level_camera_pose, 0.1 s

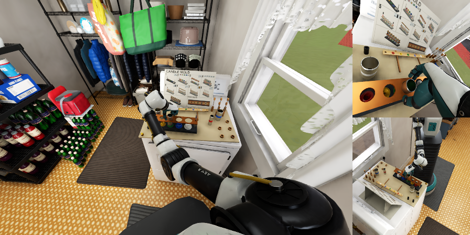R -42 521 567, -1 100 2, 69 -1 72, 52, tips 15 13 124, 24 80 125, 6 80 125, -10 40 63, -21 39 58. Base. Head -26 43. Camera 1558, 0 69 73, 100 0 0
R490630392499600502569499572052t500500500i500500500m500500500r500500500l500500500 B500500500 E500500

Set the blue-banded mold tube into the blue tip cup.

R490628392498600502569499572052i500501500m500501500r500500501l500501501
